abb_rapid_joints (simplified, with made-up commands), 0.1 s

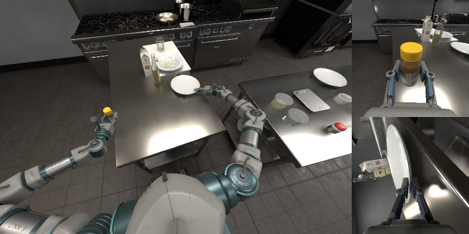R joints 78 56 -95 57 -19 32 10, 703 -413 29, 73 51 -46, -40 -24 -89, 8. L joints 107 65 -122 132 -6 -51 -77, 554 219 171, 95 -23 -21, -23 -97 -1, 41. Torso joints 362. Base. Head -18 58. Camera 78 -24 751, 50 -17 -85, -31 -95 0
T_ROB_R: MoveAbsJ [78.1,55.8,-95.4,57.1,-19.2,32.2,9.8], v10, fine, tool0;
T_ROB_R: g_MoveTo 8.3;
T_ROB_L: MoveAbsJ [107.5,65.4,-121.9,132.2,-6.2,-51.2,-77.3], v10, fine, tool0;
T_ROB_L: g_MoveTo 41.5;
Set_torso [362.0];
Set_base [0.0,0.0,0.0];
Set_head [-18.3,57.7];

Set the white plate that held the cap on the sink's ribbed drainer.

T_ROB_R: MoveAbsJ [86.4,56.3,-103.7,59.9,-23.8,32.1,18.3], v400, fine, tool0;
T_ROB_R: g_MoveTo 0.0;
T_ROB_L: MoveAbsJ [107.5,65.7,-121.9,132.4,-6.3,-51.1,-77.3], v20, fine, tool0;
T_ROB_L: g_MoveTo 29.9;
